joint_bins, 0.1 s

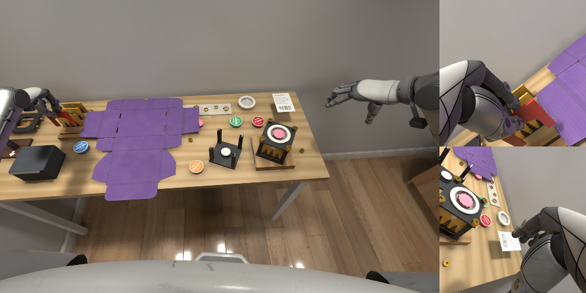R joints 14 48 3 120 67 -80 -29, 584 -374 1046, 25 -7 -97, 56 82 9, 104, tips 9 -10 133, 25 112 135, 7 113 135, -11 113 131. L joints 12 51 5 84 48 -59 -1, 625 646 945, 11 4 -99, -99 -7 -11, 0, tips 17 -43 134, 25 -59 135, 7 -58 135, -11 -45 61. Torso joints 825. Base. Head 3 56. Camera 126 5 1511, 56 3 -83, 5 -100 0

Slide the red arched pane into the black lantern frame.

128 128 128 128 128 128 128 255 128 128 128 128 128 128 128 128 128 128 128 128 123 126 128 142 128 129 122 0 128 128 128 128 128 128 128 128 128 128 128 128 128 128 128 128 128 128
